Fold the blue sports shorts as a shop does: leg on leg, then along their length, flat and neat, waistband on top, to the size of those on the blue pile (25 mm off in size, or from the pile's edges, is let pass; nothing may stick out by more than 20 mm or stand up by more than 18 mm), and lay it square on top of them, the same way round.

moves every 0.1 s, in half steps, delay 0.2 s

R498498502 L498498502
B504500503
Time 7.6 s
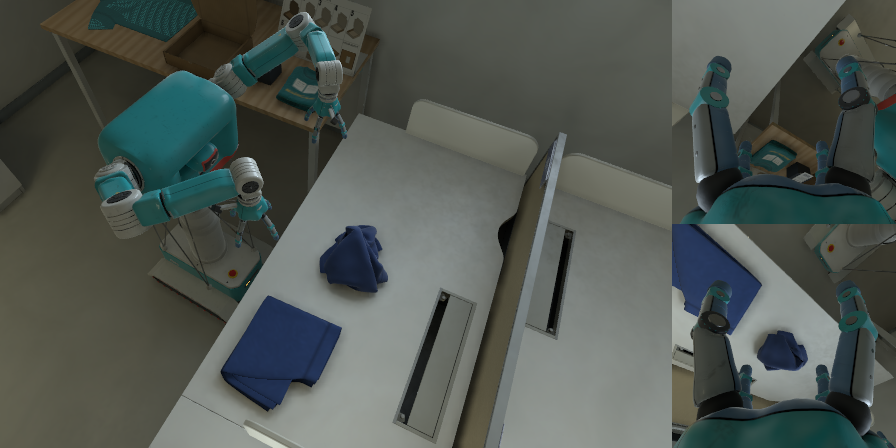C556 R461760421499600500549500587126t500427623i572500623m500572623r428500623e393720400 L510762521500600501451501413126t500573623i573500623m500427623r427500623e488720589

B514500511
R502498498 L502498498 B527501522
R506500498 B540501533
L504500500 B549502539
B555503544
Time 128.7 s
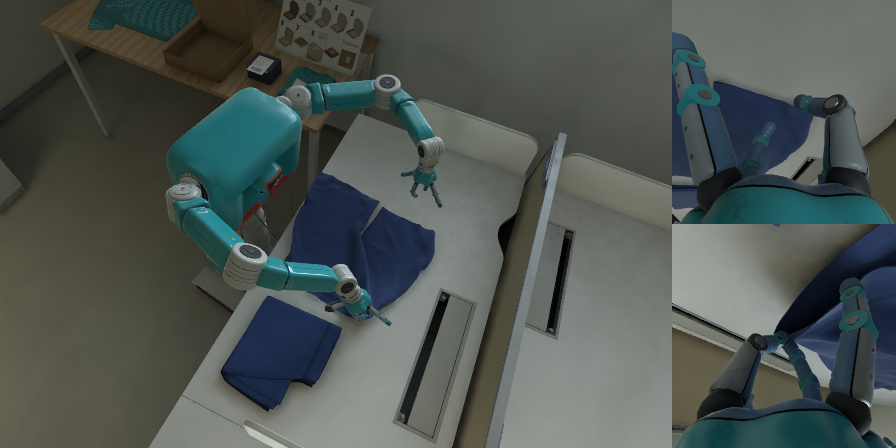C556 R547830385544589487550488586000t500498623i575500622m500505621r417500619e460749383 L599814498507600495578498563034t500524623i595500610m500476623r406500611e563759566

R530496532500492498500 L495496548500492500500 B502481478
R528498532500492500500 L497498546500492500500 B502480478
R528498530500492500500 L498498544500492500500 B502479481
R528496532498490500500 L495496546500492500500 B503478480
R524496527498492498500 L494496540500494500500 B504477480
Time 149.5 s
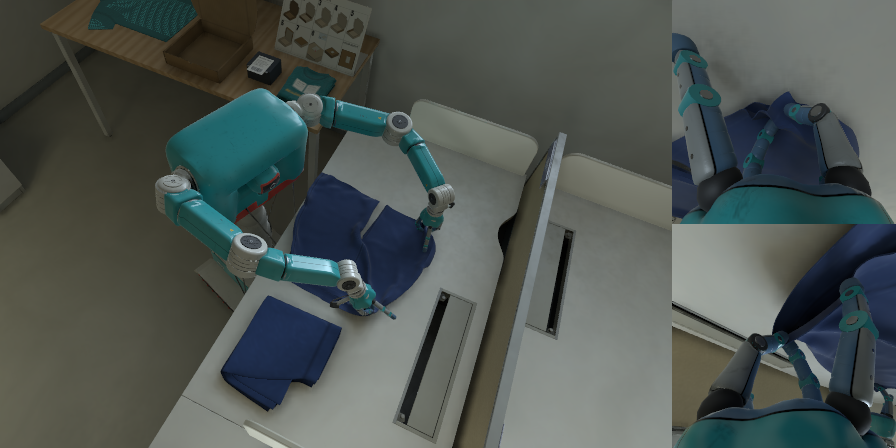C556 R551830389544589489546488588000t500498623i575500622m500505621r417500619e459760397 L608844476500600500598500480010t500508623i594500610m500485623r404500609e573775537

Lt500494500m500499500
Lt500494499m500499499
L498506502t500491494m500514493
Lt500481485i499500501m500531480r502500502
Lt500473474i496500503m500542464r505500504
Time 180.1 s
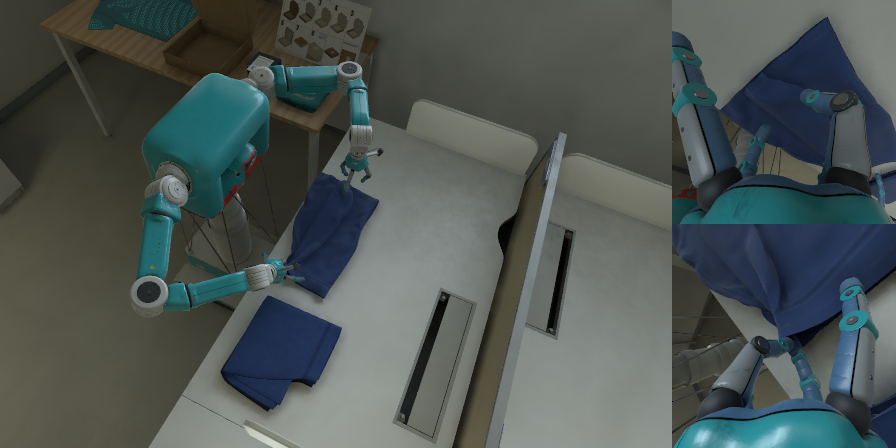C556 R479835427532576556456564437000t500505618i575500622m500511625r417500619e395779373 L539816514500600500591500458050t500532623i596500608m500468623r407500611e530762586

hold
hold
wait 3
L496498492502500502500
L493498480502500506500
L490498469504502508500
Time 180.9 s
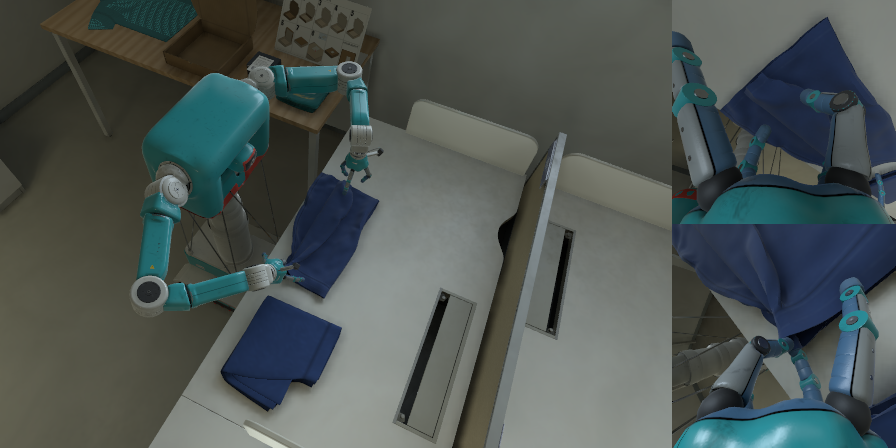C556 R479835427532577556456564437000t500505618i575500622m500511625r417500619e395779373 L539816513500600501591501458050t500532623i596500608m500468623r407500611e530762585

L488500461505502510500
L486502457507502512500
L485504453507502512500
L487506455507502512500
L486508457507502512500
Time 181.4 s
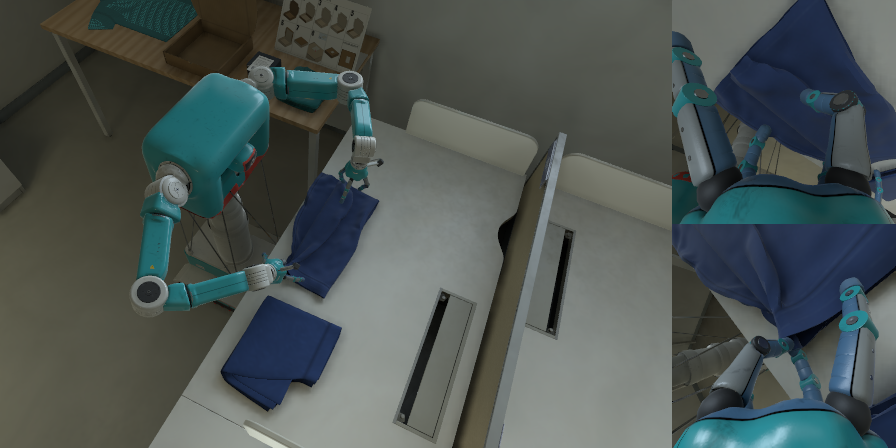C556 R479835427532577556456564437000t500505618i575500622m500511625r417500619e395779373 L535817503489599506590513457050t500532623i596500608m500468623r407500611e530764571

L486510461507502512500
L486512463505502514500
L488512467505500514500
L490514469507500512500
L490516471507502512500
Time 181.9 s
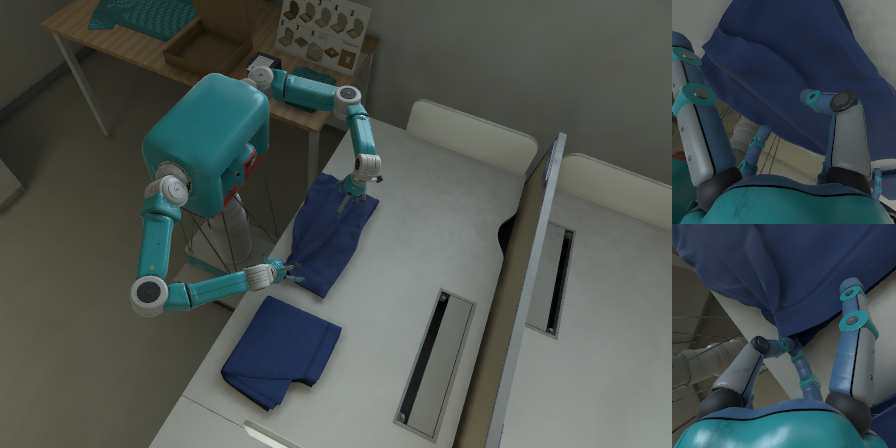C556 R479835427532577556456564437000t500505618i575500622m500511625r417500619e395779373 L532821492476596513586527457050t500532623i596500608m500468623r407500611e527768555

L489516475507502512500
L489516479507502512500
L491518481505502512500
L491524483504500508500
L491530485
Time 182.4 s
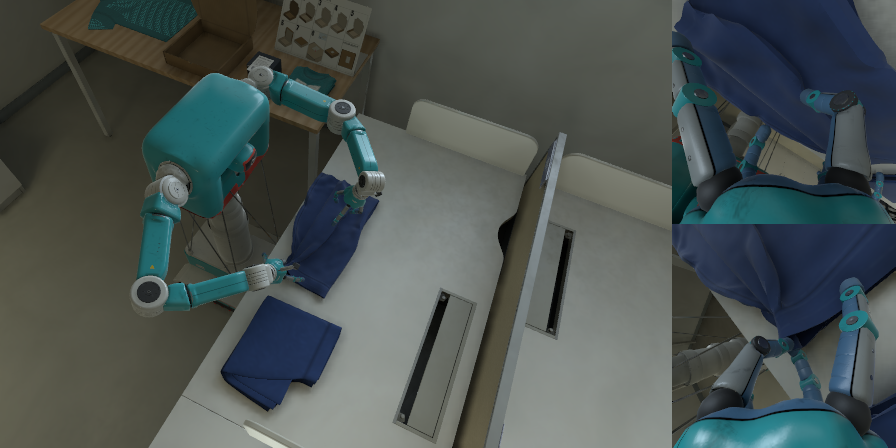C556 R479835427532576556456564437000t500505618i575500622m500511625r417500619e395779373 L529826485464591520581541458050t500532623i596500608m500468623r407500611e522772542

L491536489
L490540491
L488536499
L484528505
L479516511
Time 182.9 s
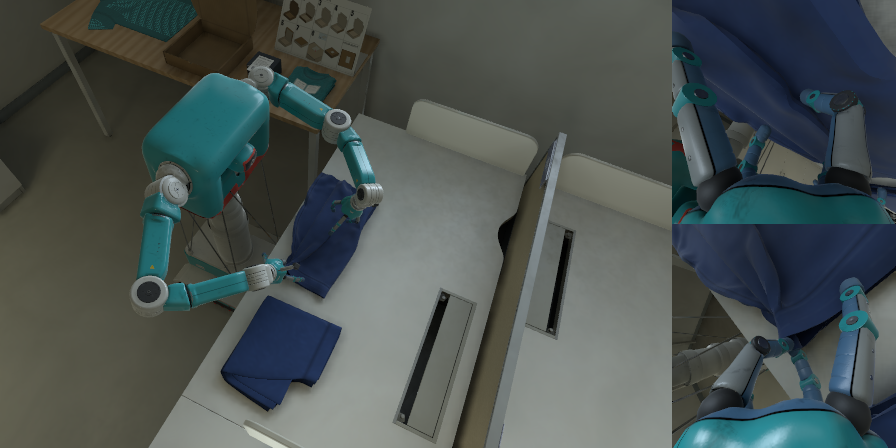C556 R479835427532576556456564437000t500505618i575500622m500511625r417500619e395779373 L527837483463591521581542459050t500532623i596500608m500468623r407500611e519777538

L475504513
L477498515
L481496511
L490496505
hold
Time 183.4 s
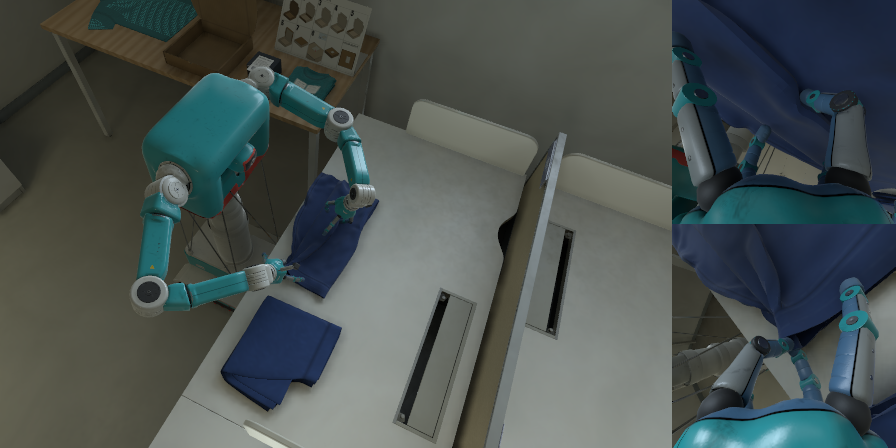C556 R479835427532576556456564437000t500505618i575500622m500511625r417500619e395779373 L521839486463591520581542459050t500532623i596500608m500468623r407500611e522779544

hold
L496498502
L494498502500502500500
L494498504
L492498504
L490498505
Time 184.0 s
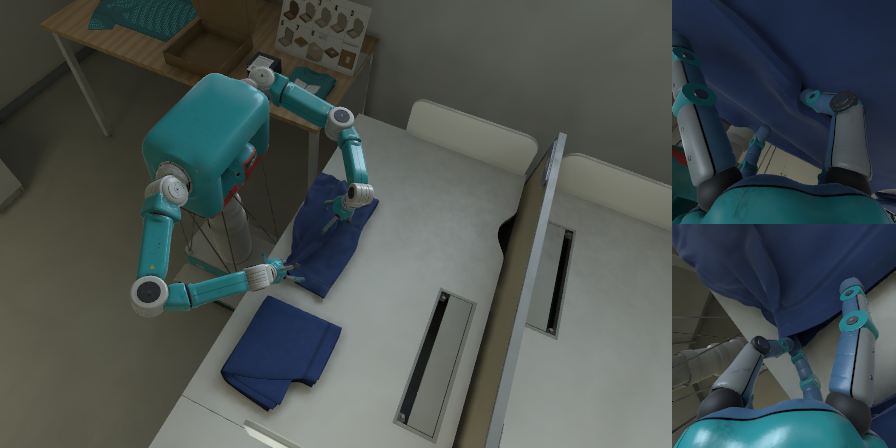C556 R479835427532576556456564437000t500505618i575500622m500511625r417500619e395779373 L520839486463591521580542458050t500532623i596500608m500468623r407500611e522779545

L490496507
L490496505t500499501
L490498505
L492498504
L496496504
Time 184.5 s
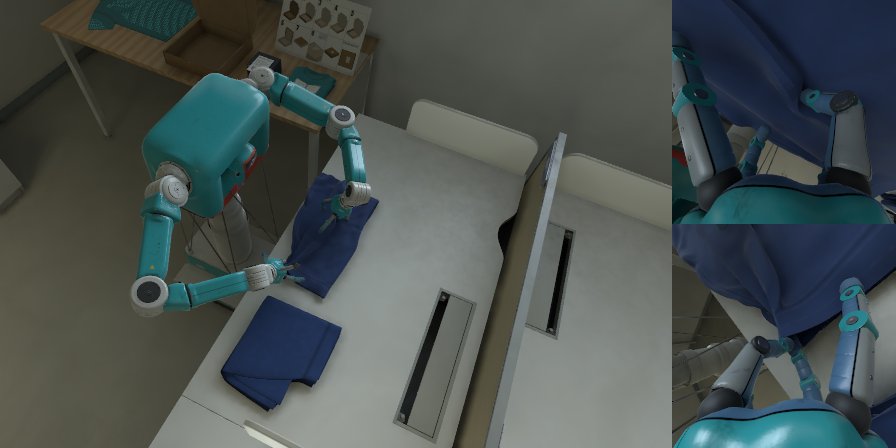C556 R479835427532576556456564437000t500505618i575500622m500511625r417500619e395779373 L518839487463591521581542458050t500532623i596500608m500468623r407500611e523780547

hold
Lt500500499
hold
L498498500
hold
hold
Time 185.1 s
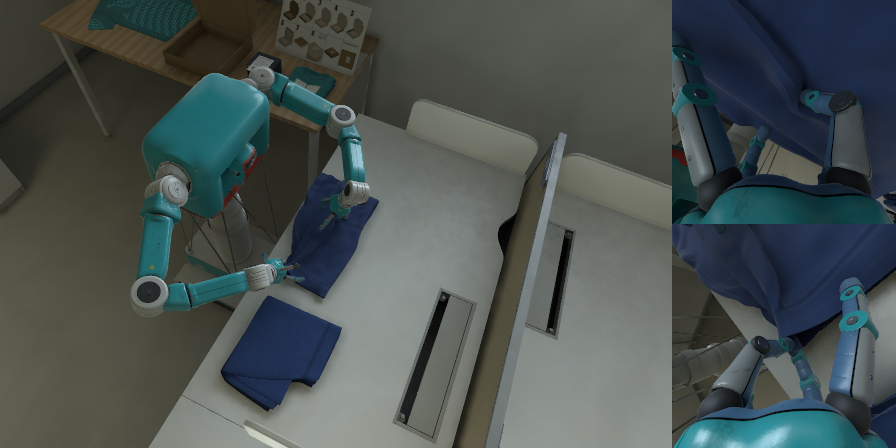C556 R479835427532576556456564437000t500505618i575500622m500511625r417500619e395779373 L517839488463591521580542458050t500531623i596500608m500468623r407500611e523780547

L496498502498500494500
L494498504495500490500
L494498504493500488500
L494500504493500486500
L496500504493500486500
L496500504493500488500
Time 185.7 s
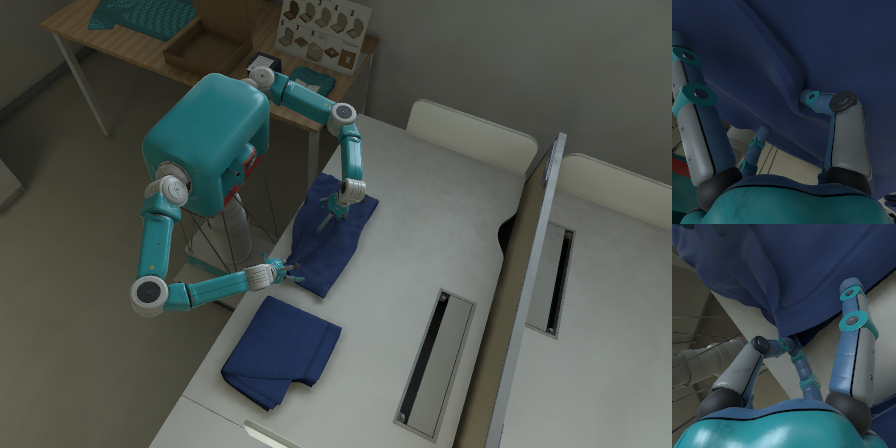C556 R479835427532576556456564437000t500505618i575500622m500511625r417500619e395779373 L517839488470594517583534457050t500532623i596500608m500468623r407500611e525779551

hold
hold
hold
Lt500499500m500502500r497500497
Lt500496500m500505500
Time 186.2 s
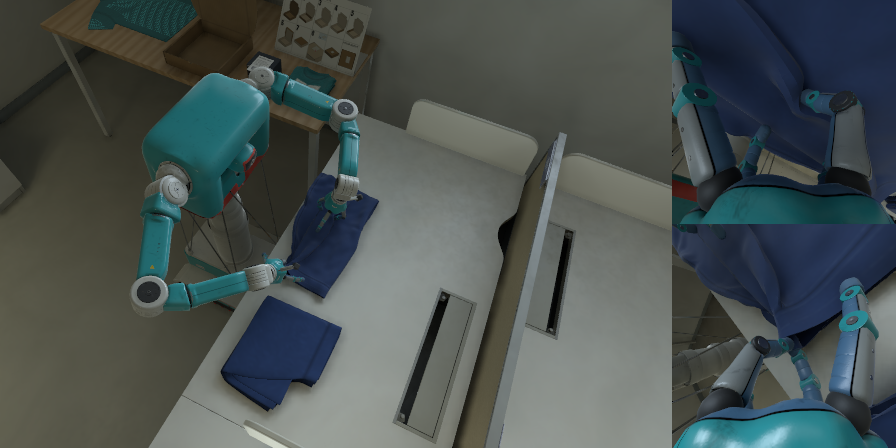C556 R479835427532576556456564437000t500505618i575500622m500511625r417500619e395779373 L516840488477596513586526456050t500532623i596500608m500468623r407500611e526778553

Lm500505500
Lt500496500m500505500
Lt500496500m500505500
Lt500496500m500505500
Lt500496500m500505500
Lt500496500m500505500
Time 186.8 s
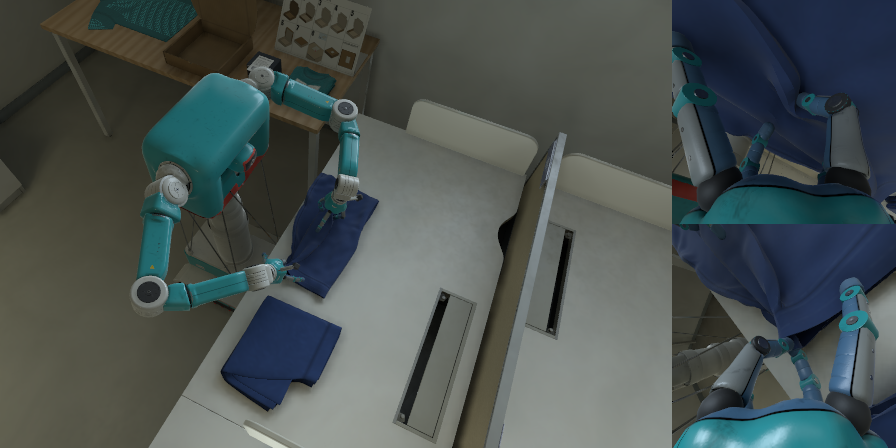C556 R479835427532576556456564437000t500505618i575500622m500511625r417500619e395779373 L516840488477596513586526456037t500526623i596500608m500475623r407500611e526778553

Lt500496500m500505500
Lt500496501m500506500
Lt500496501m500506500
Lt500495500m500506500
Lt500494500m500506500
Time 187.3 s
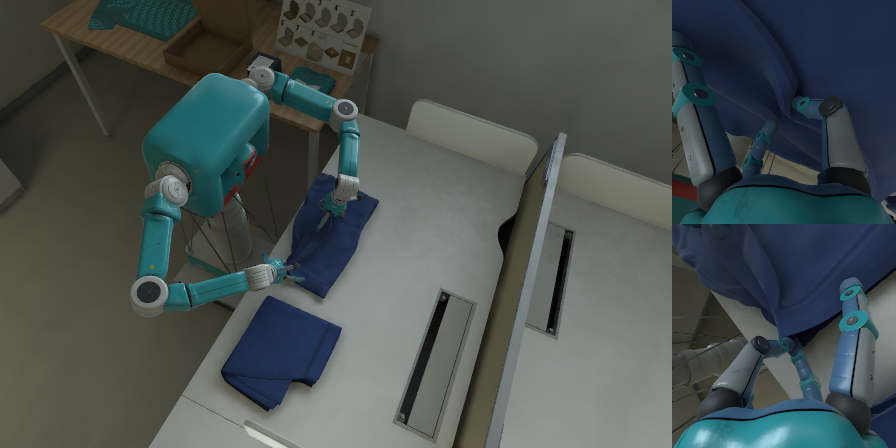C556 R479835427532576556456564437000t500505618i575500622m500511625r417500619e395779373 L516840488477596513586526456023t500519624i596500608m500483624r407500611e526778553

Lt500494499m500506499
Lt500494499m500507499
Lt500494499m500506499
Lt500495500m500506500
Lt500496500m500506499
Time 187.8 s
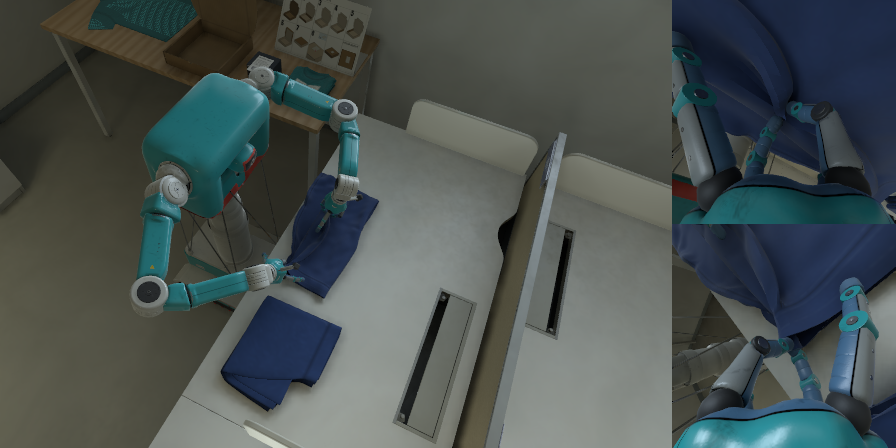C556 R479835427532576556456564437000t500505618i575500622m500511625r417500619e395779373 L516840488477596513586527456008t500512623i596500608m500490624r407500611e526778553

Lt500495500m500508500
Lt500494499m500509500
Lt500493499m500510499
Lt500493499m500506498
Lt500489494i499500501m500521490r497500498
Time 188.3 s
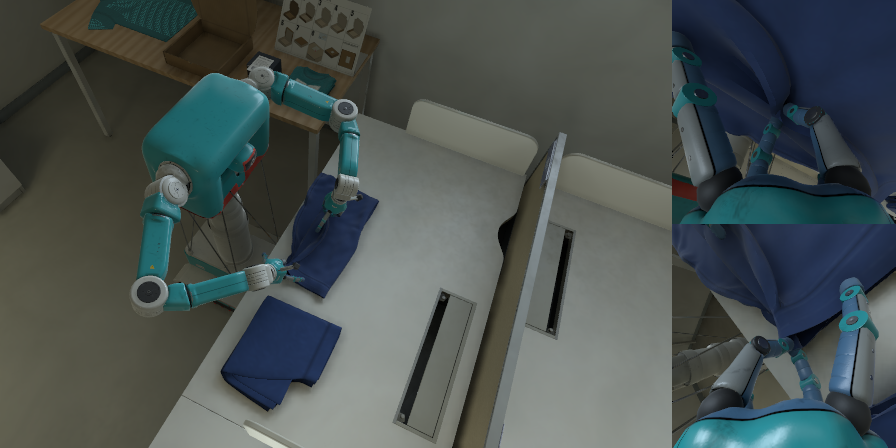C556 R479835427532576556456564437000t500505618i575500622m500511625r417500619e395779373 L516840488477596513586526455002t500507625i596500608m500492628r407500611e526778553

Lt500476483i497500503m500541472r499500500
Lt500467470i495500505m500553449r503500502
Lt500465468i494500505m500553444r506500505
L498500502i493500505r506500505
Li495500504r504500503
